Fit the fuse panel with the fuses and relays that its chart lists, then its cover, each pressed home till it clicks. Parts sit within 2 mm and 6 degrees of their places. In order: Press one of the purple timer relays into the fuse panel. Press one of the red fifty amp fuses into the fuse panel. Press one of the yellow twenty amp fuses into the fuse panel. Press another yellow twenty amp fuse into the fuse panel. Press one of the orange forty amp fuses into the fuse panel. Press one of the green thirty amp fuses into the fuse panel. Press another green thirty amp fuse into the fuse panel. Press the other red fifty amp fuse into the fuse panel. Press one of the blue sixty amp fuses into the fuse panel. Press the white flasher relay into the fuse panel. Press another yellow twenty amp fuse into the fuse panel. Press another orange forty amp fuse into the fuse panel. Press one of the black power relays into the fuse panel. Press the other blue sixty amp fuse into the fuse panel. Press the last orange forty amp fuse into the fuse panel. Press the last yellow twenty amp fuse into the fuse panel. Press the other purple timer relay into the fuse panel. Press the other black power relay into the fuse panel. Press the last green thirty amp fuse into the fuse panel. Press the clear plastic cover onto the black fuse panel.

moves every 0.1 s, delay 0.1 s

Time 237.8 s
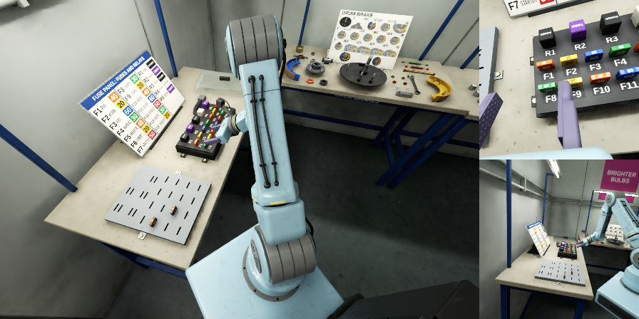C555 R477644400419551528533499595066e510546350 E469555

E523552
hold
hold
hold
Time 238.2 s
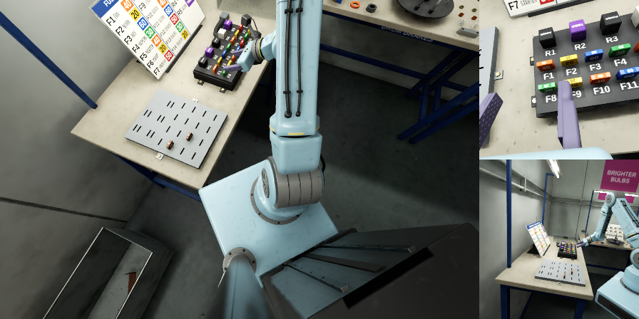C569 R495640405422551536542499591066e522541352 E475568

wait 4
R502500500 B500499502
R504500500500501500500 B501499505
R507500500500502500500 B502498507
R507500499500502500500 B502497510
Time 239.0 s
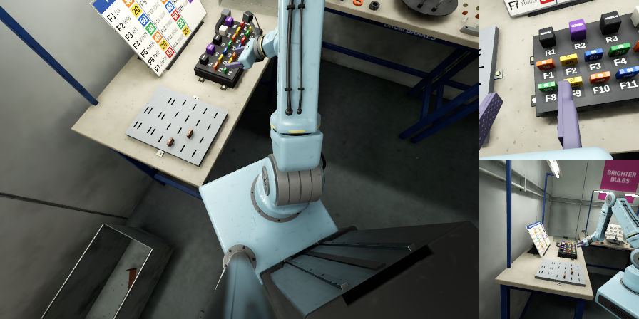C569 R496640405422551537543499590066e523541352 E475569

R512500499500503500500 B503496513
R512500499500503500500 B504496515
R514500499500503500500 B505495517
R516500498500504500500 B504494519
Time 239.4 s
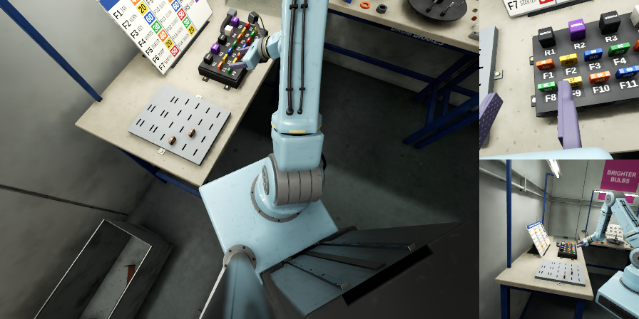C569 R500640404424551540546499589066e525541351 E475569

R518500498500505500500 B504494521
R517500498500505500500 B505494522
R516501497500504500500 B505494522
R518500497500504500500 B505493522
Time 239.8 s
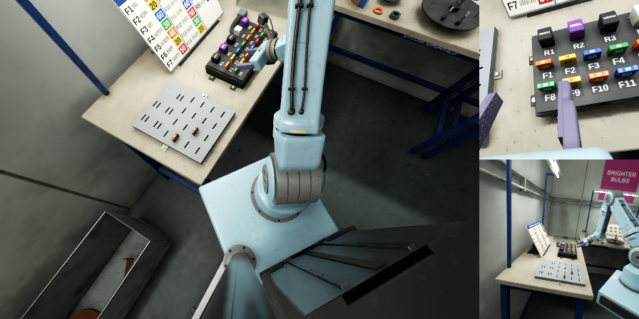C569 R508640403427551545552499585066e529540351 E475569

R517500497500505500500 B504493522
R516500497500505500500 B504493522
R516500497500504500500 B504494521
R515500496500504500500 B504494519
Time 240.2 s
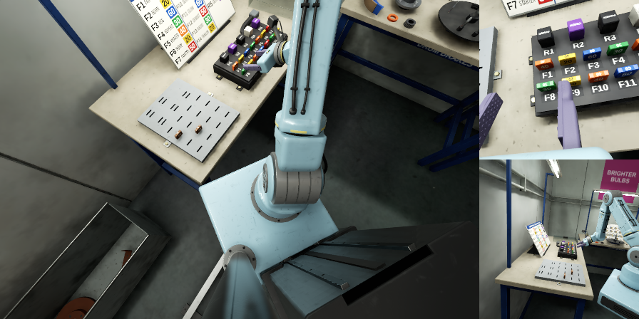C569 R515640402430551550558499581066e532540350 E475569

R513500497500504500500 B504494517
R511500497500503500500 B503495515
R509500498500502500500 B502496514
R508499498500502500500 B502497511
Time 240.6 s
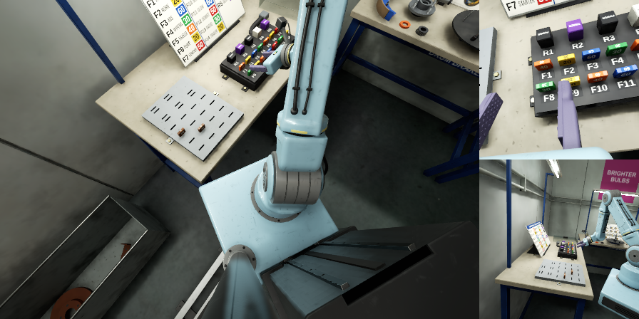C569 R521640400433551554563499578066e535539349 E475569

R505500498 B501497508
R503500499500501500500 B500498505
R502500499
hold
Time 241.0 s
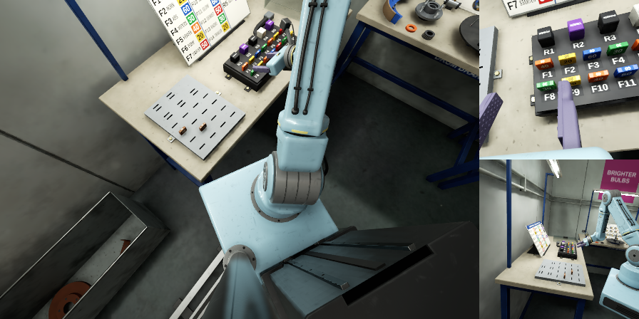C569 R524640400434551556564499577066e535539349 E475569

hold
hold
hold
E499499
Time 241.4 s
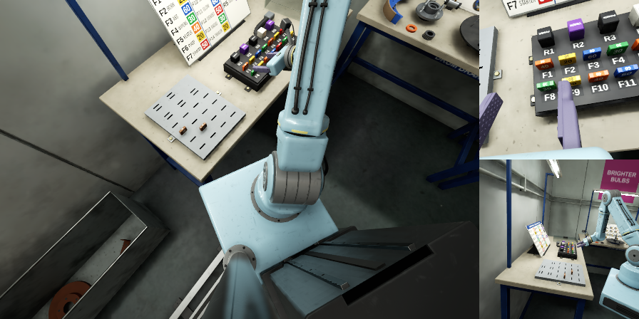C569 R524640400434551556565499576066e536539349 E475569

E492483
E478455
E463422
E452400
E450397
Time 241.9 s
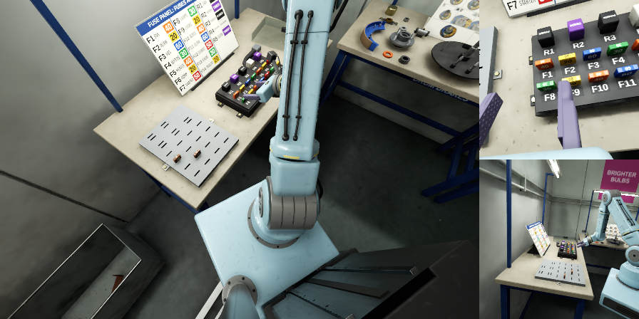C560 R511643399430551551559499581066e527542349 E471560

E459414
E475447
hold
hold
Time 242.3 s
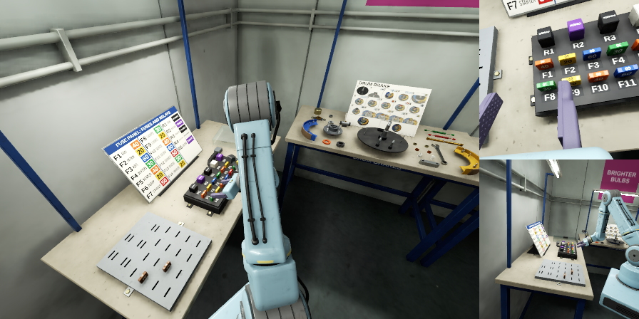C538 R480651394422551537543499590066e505550348 E460538

hold
hold
hold
hold
R502498506499503500500
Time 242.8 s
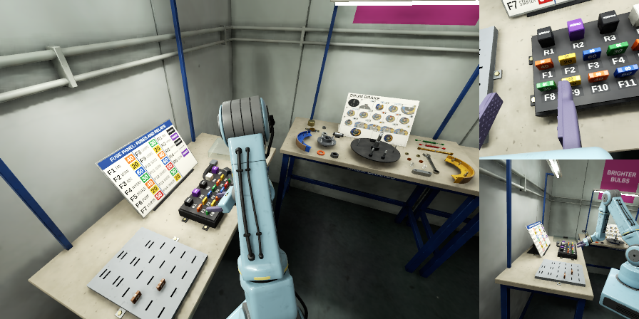C536 R478652393422551536541499591066e503550348 E459536

R505495515498506499500
R511495529495512497500
R516497542492518495500
R520499553489520494500
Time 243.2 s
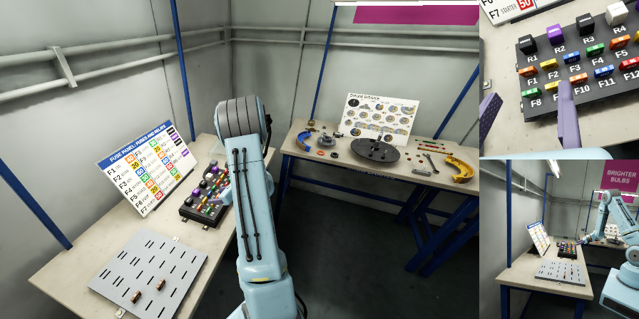C536 R481650403429555543553503584066e501550347 E459536

R523500560488520494500
R524501564489517494500
R524502565490513494500
R524503564493508494500
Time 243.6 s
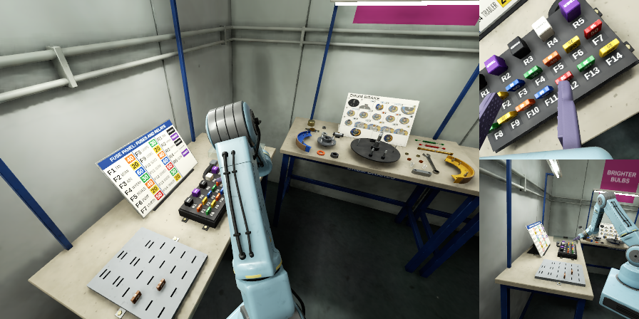C536 R491650429446569549574510566066e496555351 E459536

R523504561495504495500
R523505559498503496500
R522506559501503497500
R521506558503506498500
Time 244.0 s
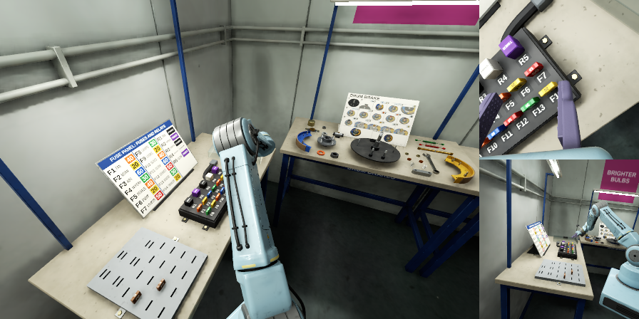C536 R501651456454575548579509560066e498571364 E459536

R522507558505510498500
R521509557508513499500
R521511556510517500500
R520513553511519501500
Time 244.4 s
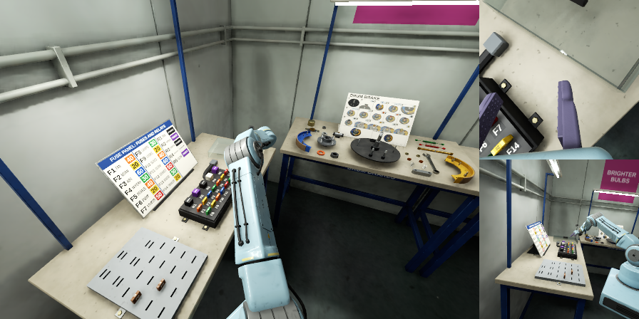C536 R509654481465571561588503547066e504591375 E459536

R517515545512517502500
R515517535511514502500
R509514520507509501500
R504511509
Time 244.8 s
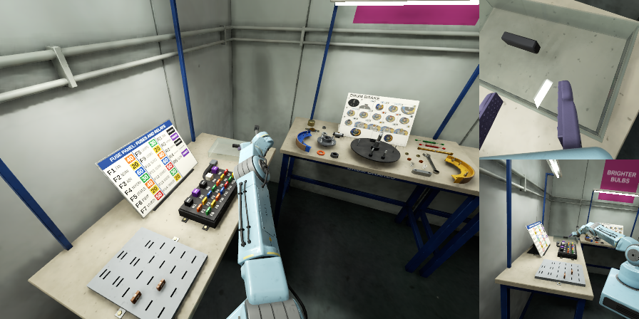C536 R516661499479560577597500526066e510612381 E459536

R501505503
hold
hold
R501501500
R504507501500501500500
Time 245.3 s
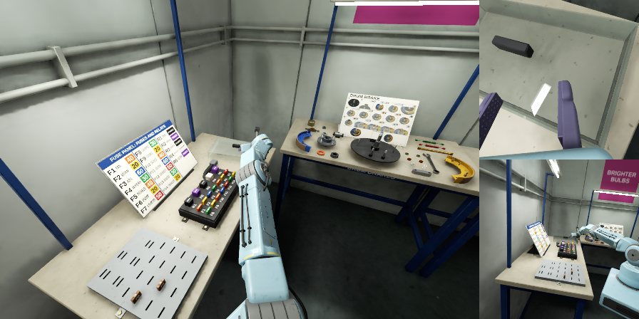C536 R516662500480559578597500524066e512617382 E459536

R506513501500502500500
R505515501
R501513500501501500500
R500510500
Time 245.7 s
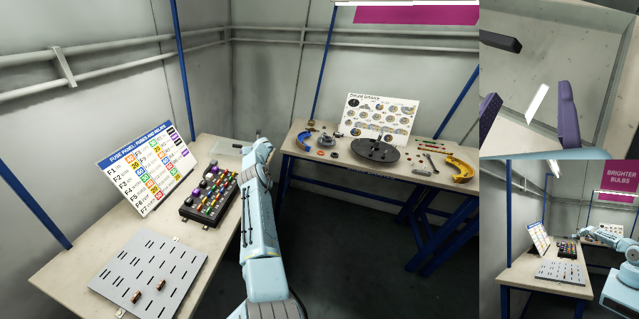C536 R518668500482559579597500523066e513621382 E459536

R499508500
hold
hold
R502505498498500500500
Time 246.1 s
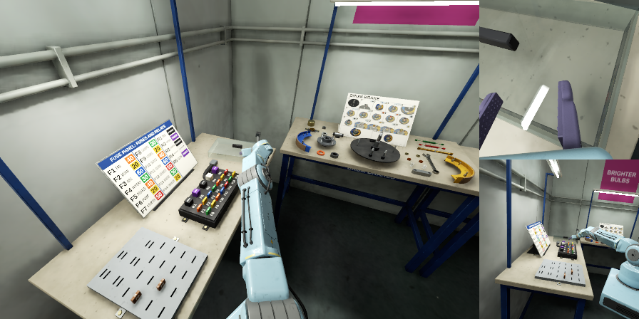C536 R518669501482558579598500522066e513622382 E459536

R505505497497501499500
R510505494496503499500
R513505491495505499500
R516505488494506499500
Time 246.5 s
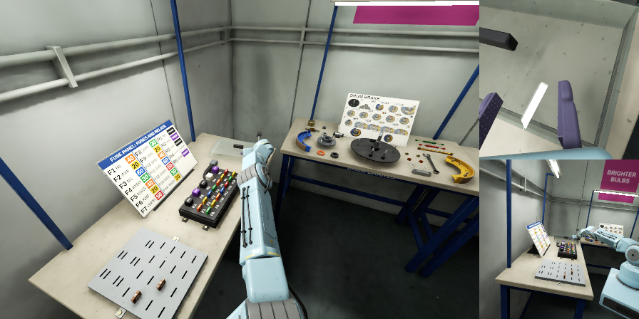C536 R520669499484561578598501520066e513620382 E459536

R518505486493507498500
R519505483492508498500
R517505481491508499500
R515506480490508499500e486492498
